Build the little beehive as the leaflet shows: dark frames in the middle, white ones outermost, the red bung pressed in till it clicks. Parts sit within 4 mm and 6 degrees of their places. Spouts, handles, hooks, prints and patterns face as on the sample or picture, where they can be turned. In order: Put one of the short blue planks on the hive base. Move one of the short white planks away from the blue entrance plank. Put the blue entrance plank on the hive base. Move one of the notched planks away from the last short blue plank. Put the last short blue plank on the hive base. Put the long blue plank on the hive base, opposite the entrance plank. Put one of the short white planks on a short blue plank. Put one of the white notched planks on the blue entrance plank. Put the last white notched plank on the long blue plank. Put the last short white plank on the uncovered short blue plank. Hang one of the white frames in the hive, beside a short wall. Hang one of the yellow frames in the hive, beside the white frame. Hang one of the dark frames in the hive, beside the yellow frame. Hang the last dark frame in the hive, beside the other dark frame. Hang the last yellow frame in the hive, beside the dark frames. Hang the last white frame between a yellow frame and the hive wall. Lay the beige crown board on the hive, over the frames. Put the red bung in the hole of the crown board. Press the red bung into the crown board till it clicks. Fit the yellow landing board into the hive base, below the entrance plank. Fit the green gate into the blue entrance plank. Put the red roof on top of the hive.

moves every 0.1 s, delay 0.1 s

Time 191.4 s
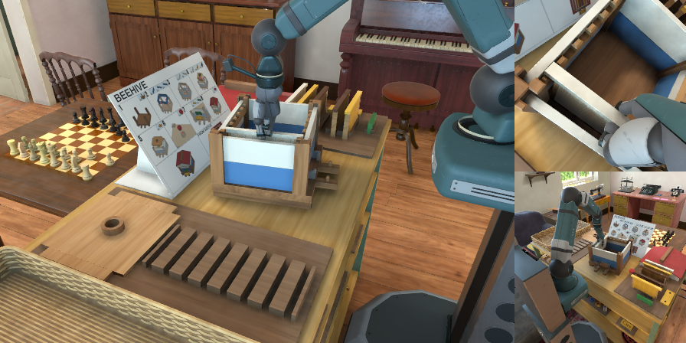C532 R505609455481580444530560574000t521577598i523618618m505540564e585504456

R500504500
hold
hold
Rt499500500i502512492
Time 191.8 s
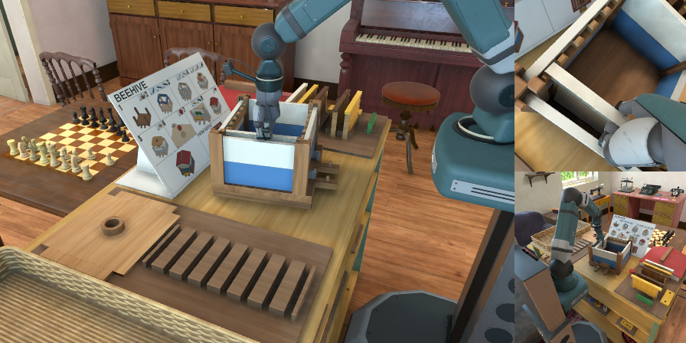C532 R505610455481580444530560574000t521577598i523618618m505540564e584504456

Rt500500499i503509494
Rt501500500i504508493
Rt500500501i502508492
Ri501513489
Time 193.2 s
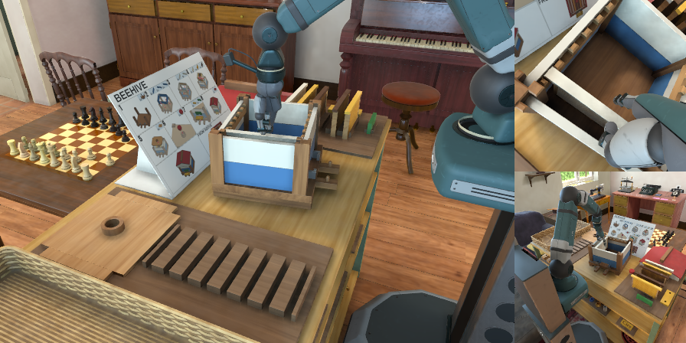C532 R506603458477580445534560573000t521577598i526640602m505540564e590501457

R522484537500518500500
R524485539500519500500
R525485540500519500500
R525485541500519500500
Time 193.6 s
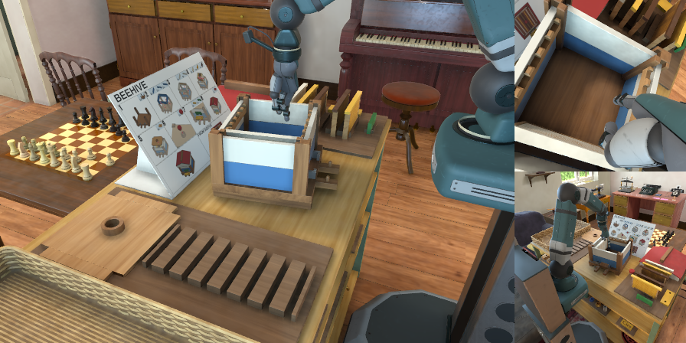C532 R515596474463580453552560561000t521577598i526640602m505540564e601496461

R524486541500519500500
R524489541500520500500
R525493541500520500500
R525497542500519500500
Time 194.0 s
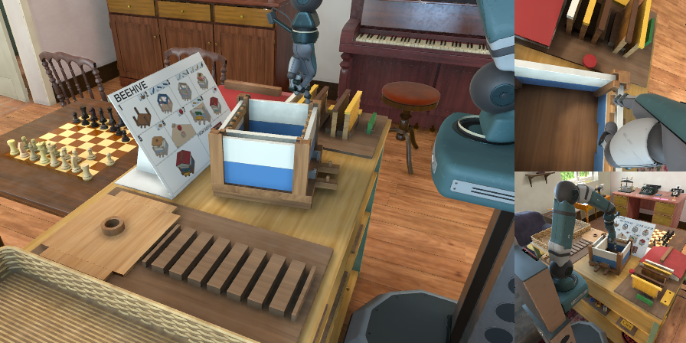C532 R526591492451580466567560544000t521577598i526640602m505540564e609493463

R525501542500519500500
R525506542500520500500
R525510542500520500500
R526512543500519500500
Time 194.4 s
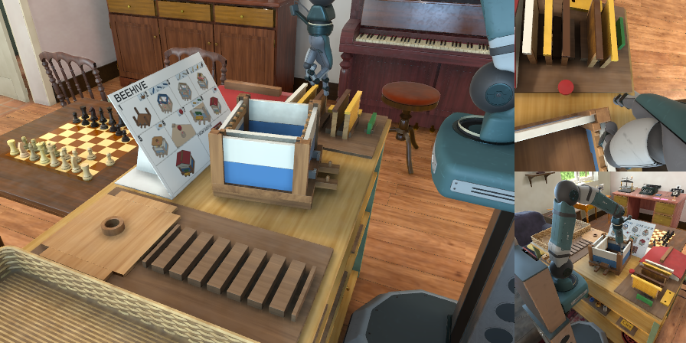C532 R537592511443580482577560523000t521577598i526640602m505540564e612493467

R527514543500519500500
R527514543500520500500
R527514543500520500500
R527514543501519501500
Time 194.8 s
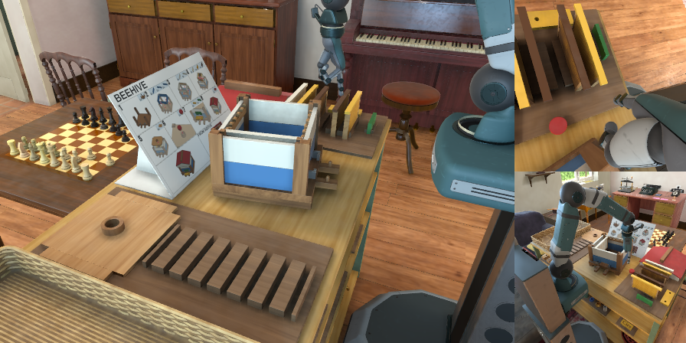C532 R549598530441581499581559500000t521577598i526640602m505540564e612494474

R528514544501519501500
R528513544501520500500
R528514543500520500500
R526513539500518500500
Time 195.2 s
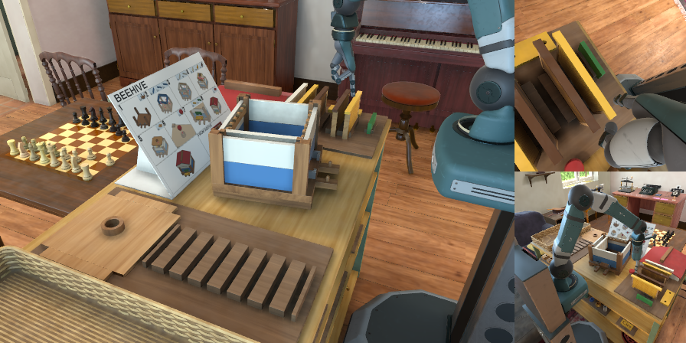C532 R561603549442580516577560478000t521577598i526640602m505540564e612498484

R522511533501515500500
R516507525501511500500
R511505516501507500500
R505502508500504500500
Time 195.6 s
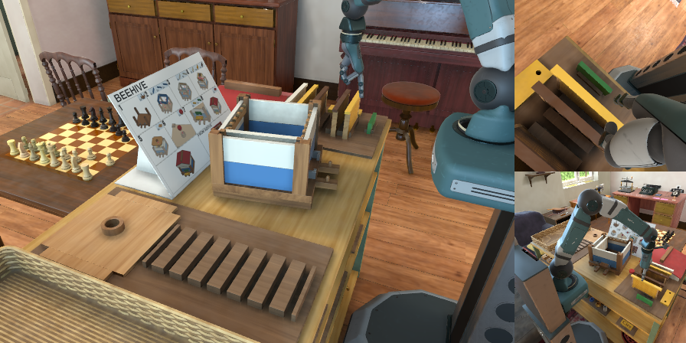C532 R570608562447580527571560463000t521577598i526640602m505540564e612501491

R502501502
R500500500
hold
hold
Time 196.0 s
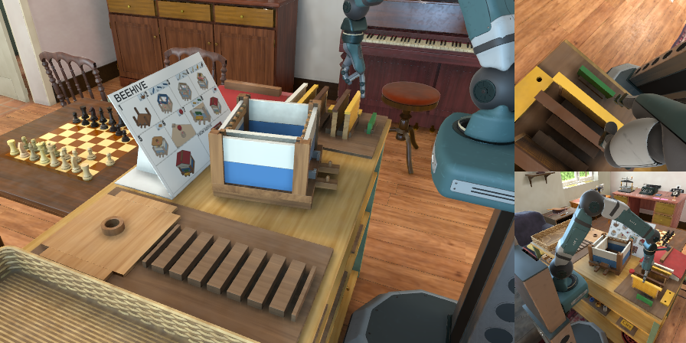C532 R571608564447580528570560462000t521577598i526640602m505540564e612501491

hold
Rt510500498i503473519
hold
Rt508501497i502479513
Rt504501498i500491504
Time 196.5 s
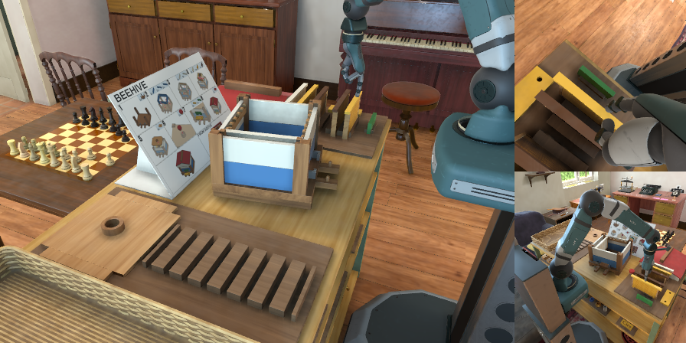C532 R571608563447580528570560462000t530577596i529616619m505540564e612501491

Ri500495501
Ri500497501
hold
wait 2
Rt493501500i495514494
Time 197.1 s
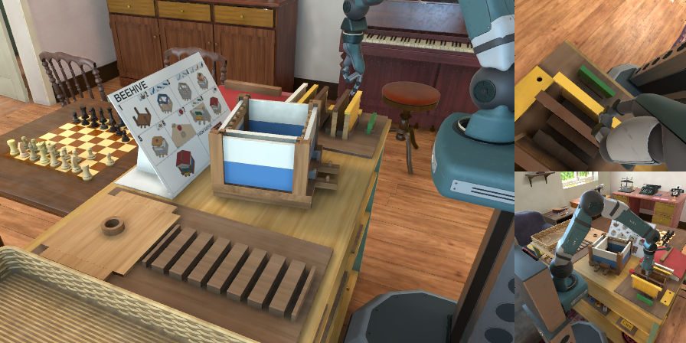C532 R571608563447580528570560462000t533578595i529610622m505540564e612501491

Ri496521488
hold
Ri500509493
Rt499500500i501508493
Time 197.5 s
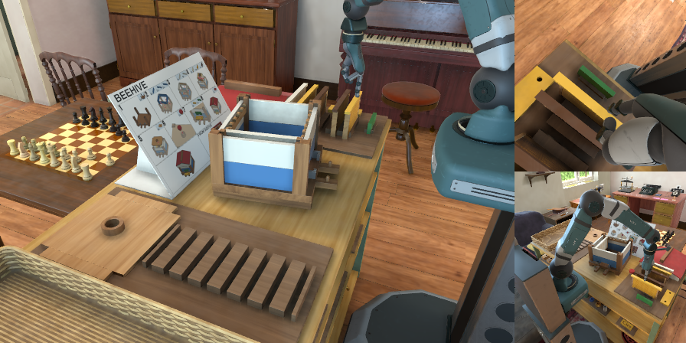C532 R571608563447580528570560462000t526579595i525627613m505540564e612501491

Ri501508493
Ri501508493
Ri501508493
Ri501506494
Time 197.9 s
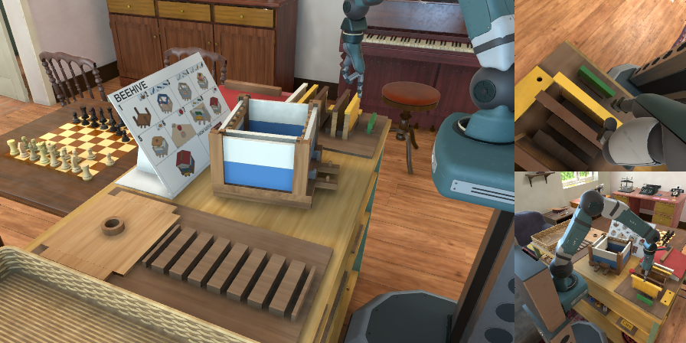C532 R571608563447580528570560462000t525579595i526635606m505540564e612501491

Ri500503497
hold
hold
R499509500
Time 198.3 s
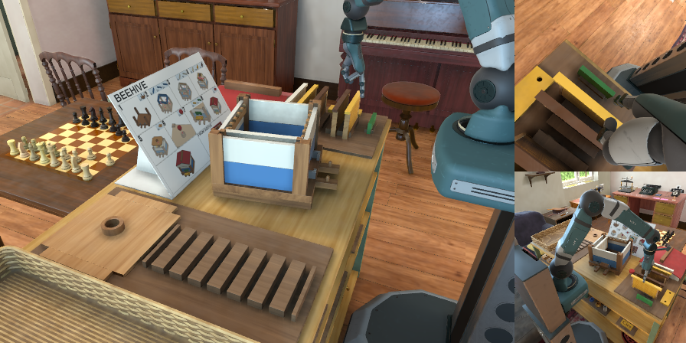C532 R571608563447580528570560462000t525579595i526638603m505540564e612501491

R499518500
R499526500
R500529500
R500526500
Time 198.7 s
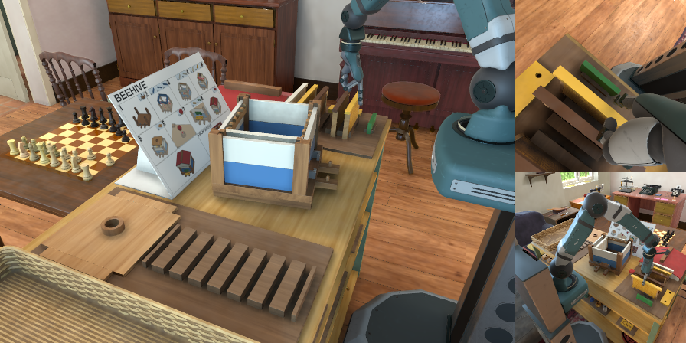C532 R570618564447580528570560462000t525579595i526638603m505540564e610504495

R500520500
R501515499
R502510499
R502506499
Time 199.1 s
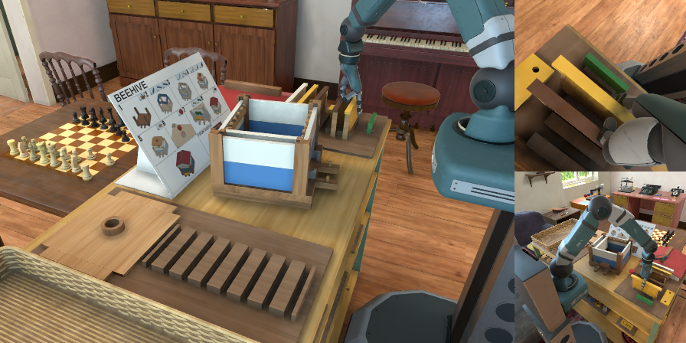C532 R570625563447580528570560462000t525579595i526638603m505540564e608507498

hold
Rt499500500
hold
Ri499494505
Ri498491508
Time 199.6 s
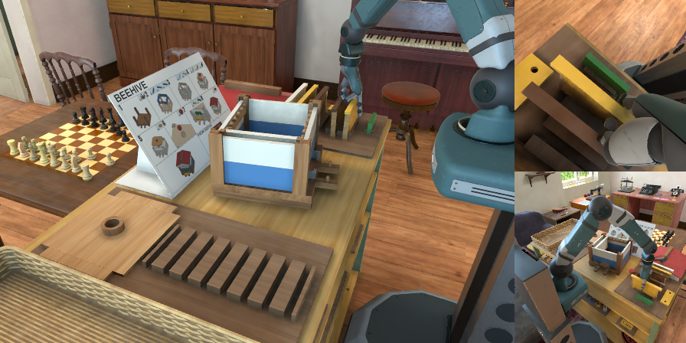C532 R571625563447580528570560462000t525579595i526638603m505540564e608507499

Ri498492507
Ri499493506
Ri499491506
Ri499490506
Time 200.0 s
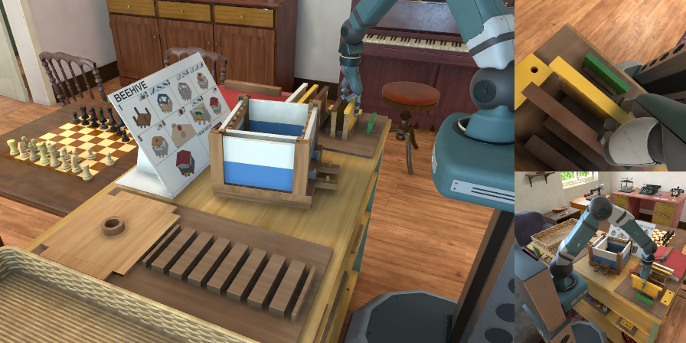C532 R571625563447580528570560462000t524578595i524628612m505540564e608507499

Ri499490506
Ri499493504
Ri499494504
hold
hold
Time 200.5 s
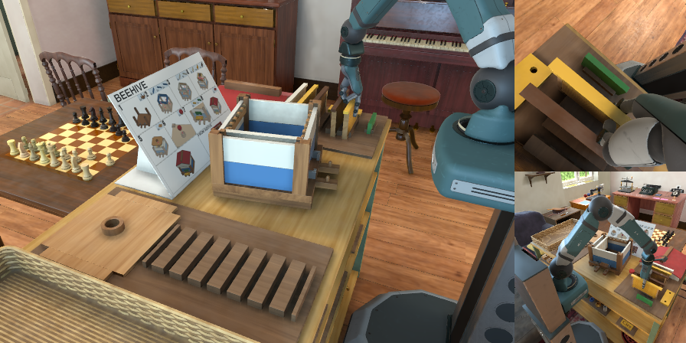C532 R571625563447580528570560461000t524577596i523625614m505540564e608507499

Ri499490506
Ri499489506
Ri499490506
Rt500503496
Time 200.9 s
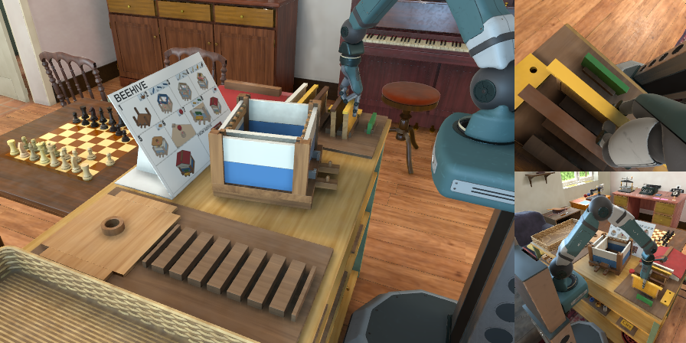C532 R571625563447580528571559461000t524576598i523624615m505540564e608507499

hold
hold
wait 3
R502496499
R506490497
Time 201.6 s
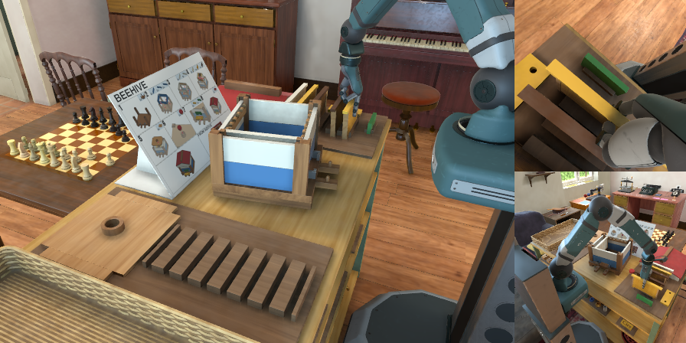C532 R571625563448581528571559461000t524576598i523623616m505540564e608507499

R507478497
R505466498
R503456499
R502450499
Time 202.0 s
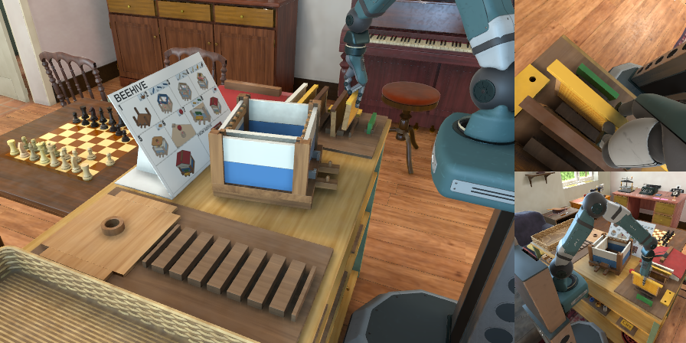C532 R574612562447580529570560462000t524575598i522619618m505540563e613501491

R502448499
R501450499500498500500
R498458496500493500500
R496468493500487500500
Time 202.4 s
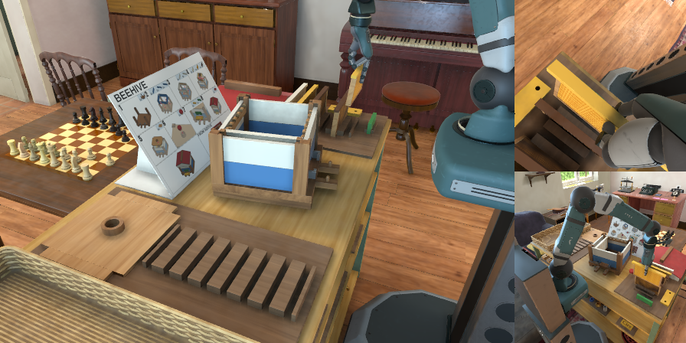C532 R574592561446580527572560465000t524575598i522619618m505540563e618496482

R494481490500483500500
R494492489500481500500
R495497488500481500500
R495498488500481500500
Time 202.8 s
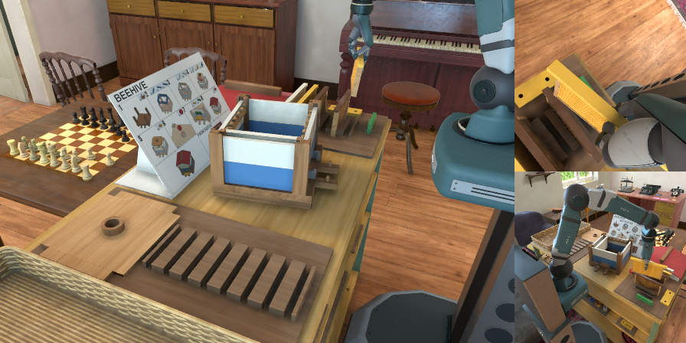C532 R571587556441580512578560485000t524575598i522619618m505540563e619494479

R496497488500480500500
R496498488499480500500
R497498488499481499500
R497497489500481500500
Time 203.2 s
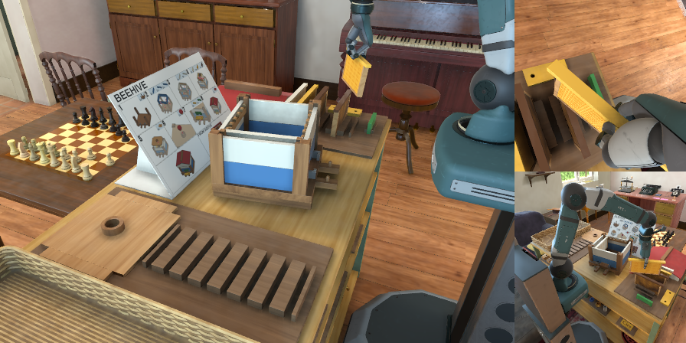C532 R570586550440580494580560508000t524575598i522619618m505540563e620493476

R497497489500480500500
R498497489500480500500
R498498489500481500500
R498497490500481500500
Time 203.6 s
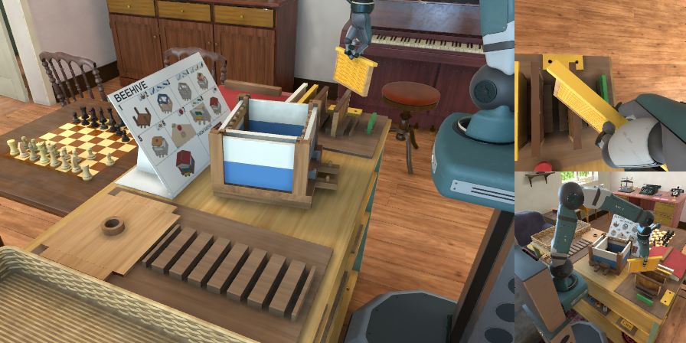C532 R569585545444580477574560531000t524575598i522619618m505540563e620492474

R499497490500481500500
R499497490500480500500
R499497491500480500500
R500497491500481500500
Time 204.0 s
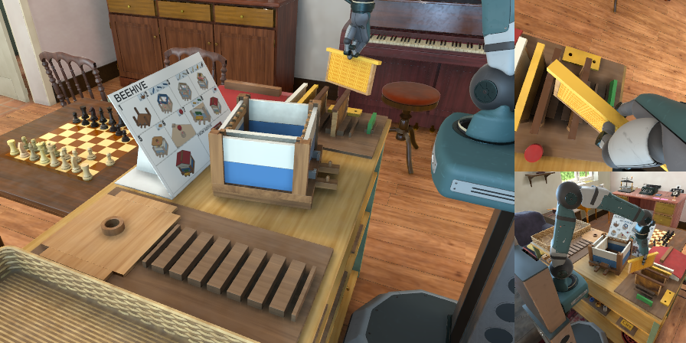C532 R568584540454580462562560551000t524575598i522619618m505540563e621492473

R500498491500481500500
R500498491500481500500
R500497492500481500500
R500497493500481500500
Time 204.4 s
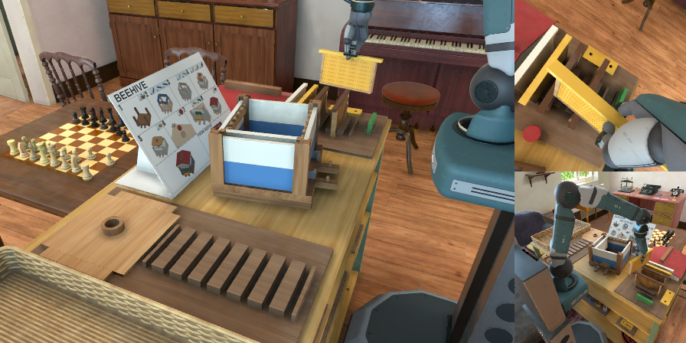C532 R569583536466580450545560566000t524575598i522619618m505540563e621492471

R500497493500480500500
R500497493500480500500
R501497494500481500500
R501497494500481500500
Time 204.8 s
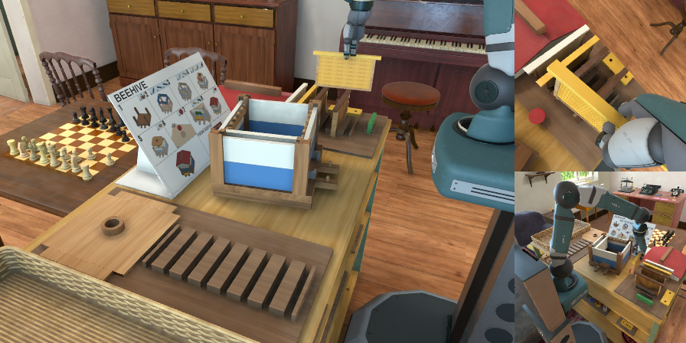C532 R569582533482580442524560576000t524575598i522619618m505540563e621491471

R500497494500481500500
R500498495501481500500
R500498496501480500500
R500497496500480500500
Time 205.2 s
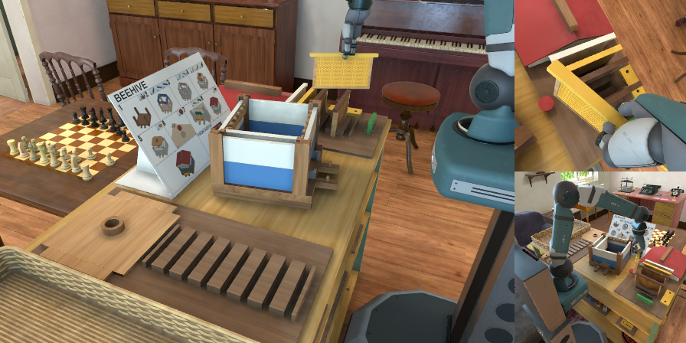C532 R570581531497580440504560580000t524575598i522619618m505540563e621491470

R500497496500481500500
R500497496500481500500
R499497497500481500500
R499498498500481500500
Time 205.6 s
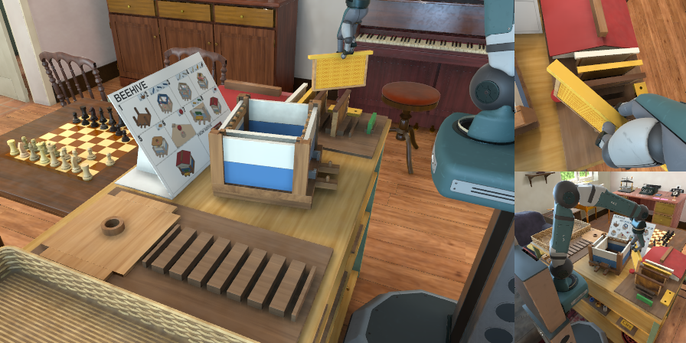C532 R571580529516580442479561577000t524575598i522619618m505540563e621491470

R499498498500481500500
R499497497500480500500
R499497498501480501500
R498497499501481501500
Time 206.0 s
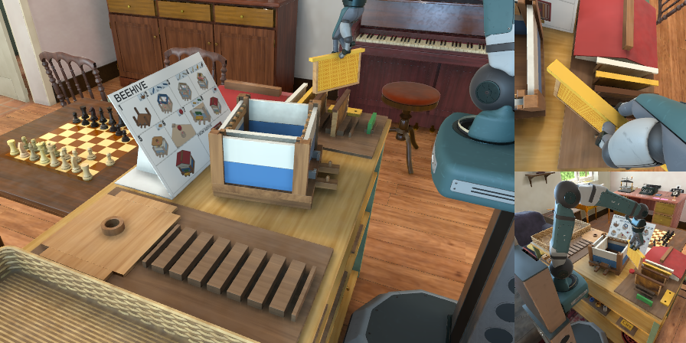C532 R571579528533580449457560567000t524575598i522619618m505540563e620492470

R498497499500481500500
R497497498500481500500
R497498499500481500500
R497498499500481500500
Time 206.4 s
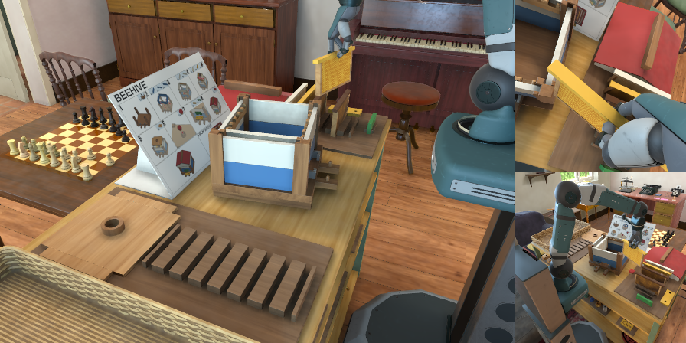C532 R570578528546580460440560552000t524575598i522619618m505540563e619492471

R496498500500481500500
R496497500500481500500
R495497499500480500500
R495497499500480501500
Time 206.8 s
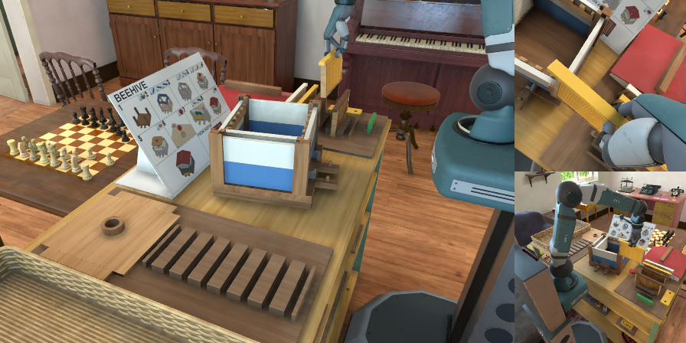C532 R569578528555580475427561533000t524575598i522619618m505540563e618492471

R495497500500481501500
R495497500500481500500
R494498500500481500500
R493498500500481500500
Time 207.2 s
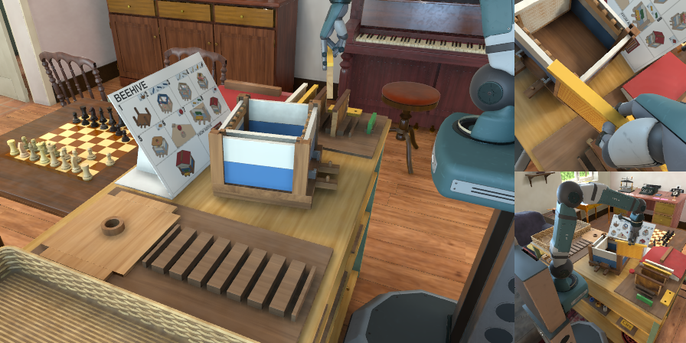C532 R567577529560580492421560511000t524575598i522619618m505540563e616492471

R493498499500480500500
R493498499500482501500
R496498499500489501500
hold
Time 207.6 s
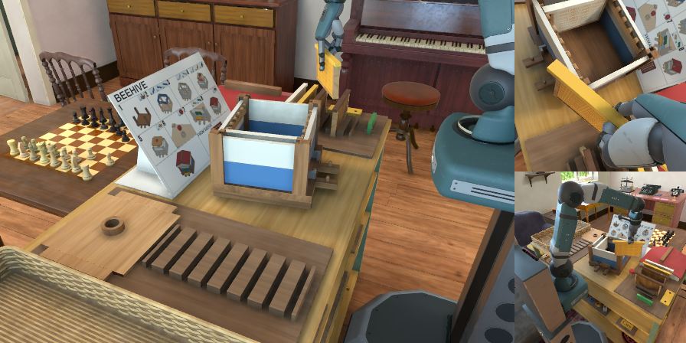C532 R564576529560580507421560491000t524575598i522619618m505540563e615493471

R500499500
hold
R499500500500500500500
R499499500500498500500
R497498500500492500500
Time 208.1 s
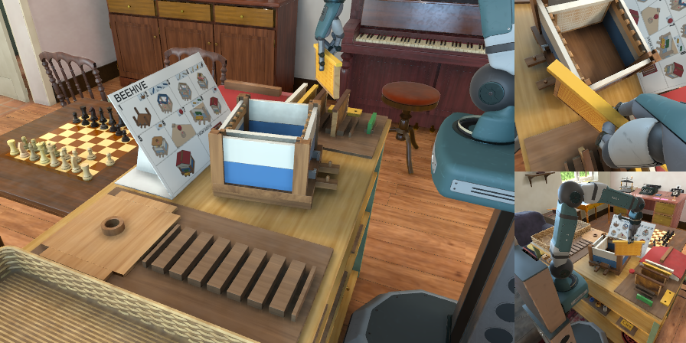C532 R564576529560580507421560491000t524575598i522619618m505540563e615493471

R494498499500485500500
R491498498500481500500
R490497497500481500500
R489497494500485500500
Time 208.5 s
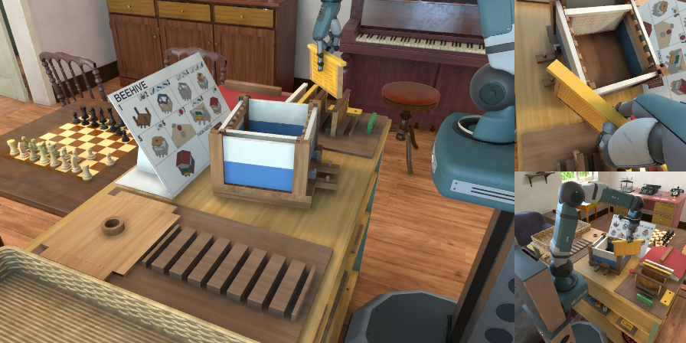C532 R561575530558580518424560476000t524575598i522619618m505540563e614493471

R487497490500490500500
R488498486500502500500
R490499484500513500500
R492499483500519500500
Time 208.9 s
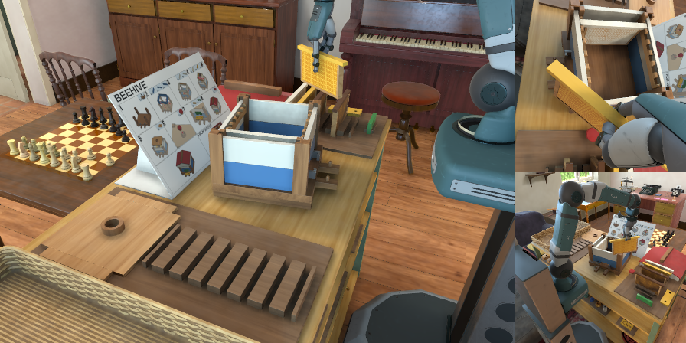C532 R556575525556580523427560469000t524575598i522619618m505540563e612493470

R492499483500520501500
R492500483500520501500
R492500482500520500500
R491500482499520500500
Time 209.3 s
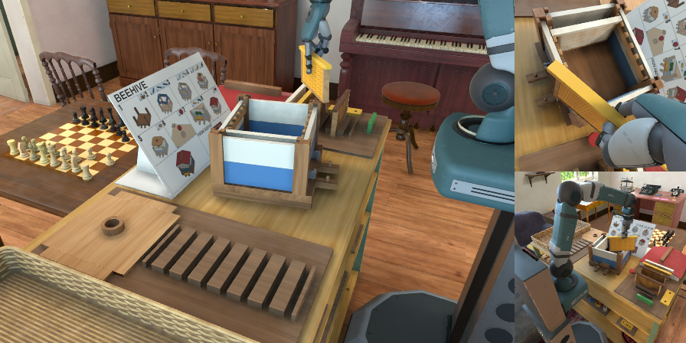C532 R552575517560580507421560491000t524575598i522619618m505540563e612493468

R490499482500519500500
R490499482500519501500
R490499482500520501500
R490500482500520500500
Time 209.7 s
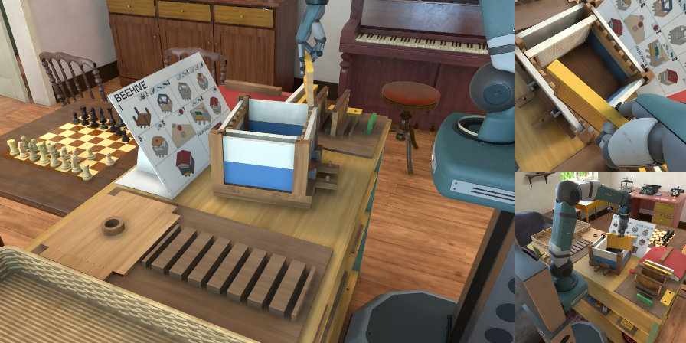C532 R548575509559580489421560514000t524575598i522619618m505540563e612493466

R489500483499519500500
R488499482500519500500
R488499482500520501500
R488499482500520501500
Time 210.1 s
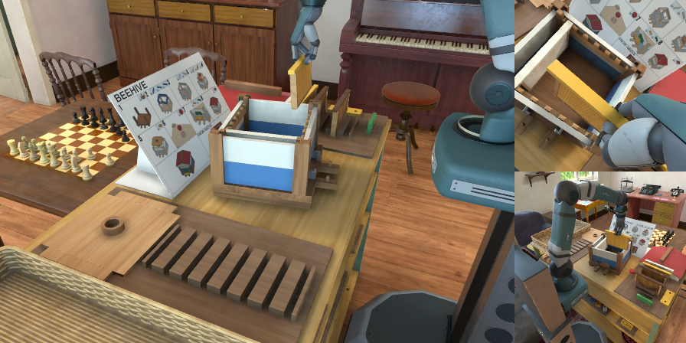C532 R543575500554579472429561536000t524575598i522619618m505540563e611492465

R487499483500520500500
R486500483500519500500
R486500483500519501500
R486500483500520501500
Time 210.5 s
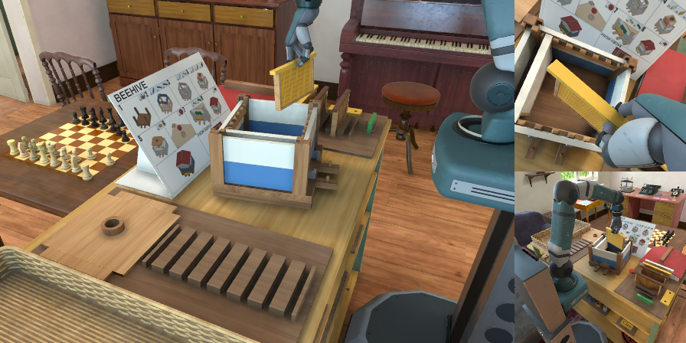C532 R538575494546579460441561553000t524575598i522619618m505540563e610493464

R486500483500520500500
R486500483500520500500
R485501483500519500500
R485501484500519501500
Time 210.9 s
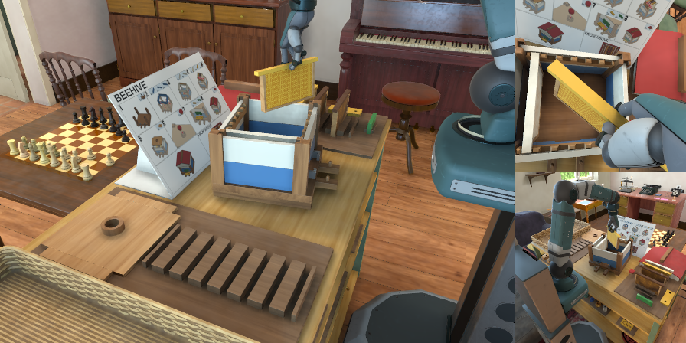C532 R530575485530580447461561569000t524575598i522619618m505540563e608493462

R485501484500520501500
R484501485500520500500
R484502485500519500500
R483502485500519500500
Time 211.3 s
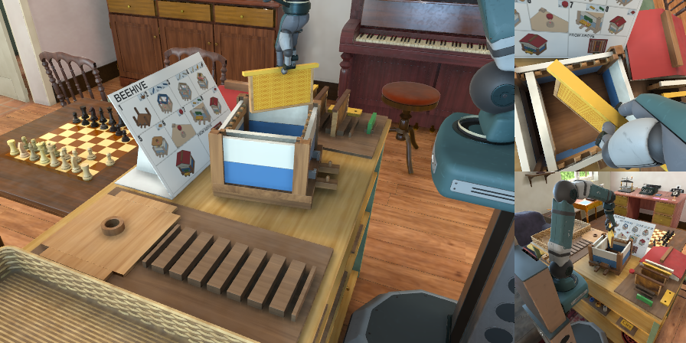C532 R523576478514580441483561578000t524575598i522619618m505540563e605494461

R484501486500520501500
R484501486500520501500
R484502486500520500500
R483502487500519500500
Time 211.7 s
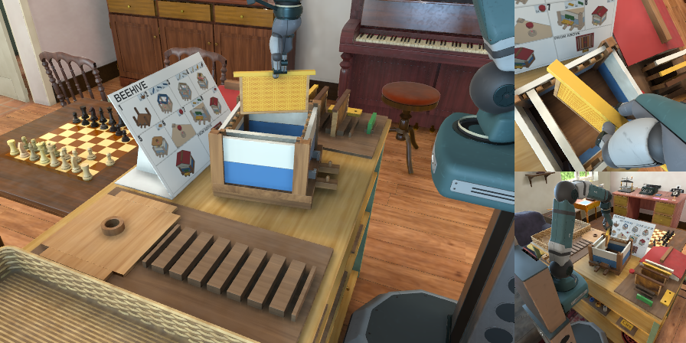C532 R515577472496580440505560580000t524575598i522619618m505540563e602495460

R484502488500518500500
R489505492500514500500
R494508495500508501500
R497506498500503501500
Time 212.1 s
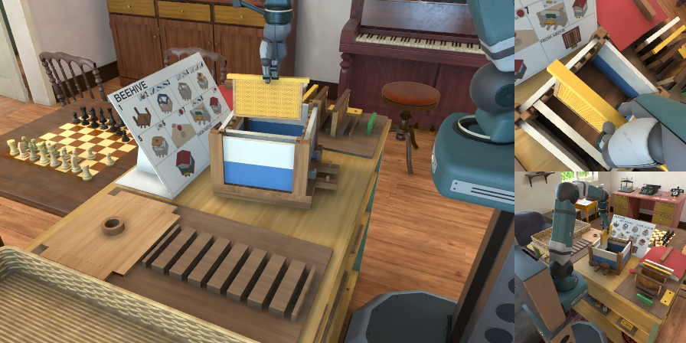C532 R508579468483580442524560576000t524575598i522619618m505540563e598496459

R499502500500501500500
hold
hold
R502507498
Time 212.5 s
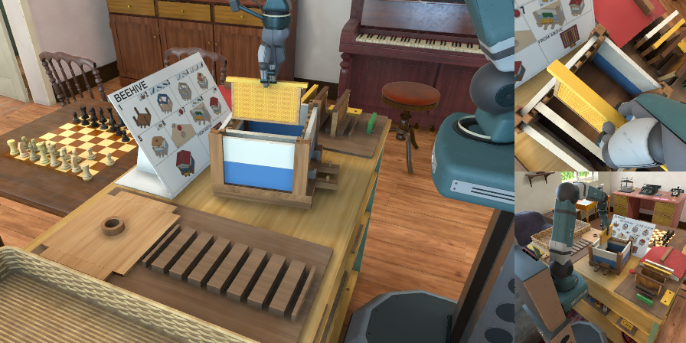C532 R508580467482580443525560576000t524575598i522619618m505540563e598497459

R502516496500499500500
R501526496
R500532496
R500535496
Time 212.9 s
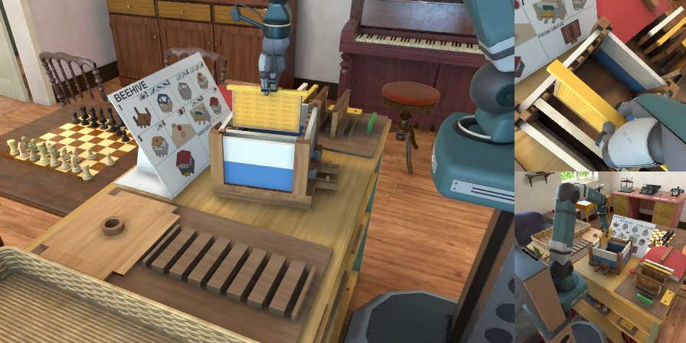C532 R508588466482580443524560576000t524575598i522619618m505540563e595498459

R499534496
R499532497
R500529498
R500522499
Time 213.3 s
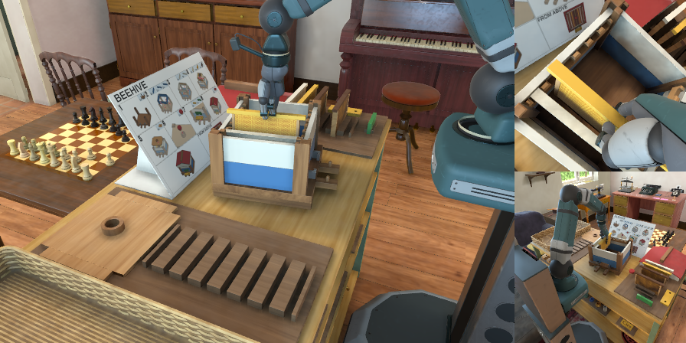C532 R508603464482580443524560576000t524575598i522619618m505540563e590501459

R500515499
R501510500
R501507500
R500503500
